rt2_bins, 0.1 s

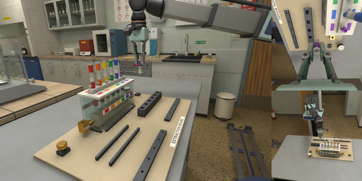R 743 295 1106, -1 0 -100, 100 2 -1, 14. Base. Camera 457 888 1193, 44 -84 -32, -89 -45 -3

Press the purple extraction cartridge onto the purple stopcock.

0 141 133 133 128 128 128 255 128 128 128
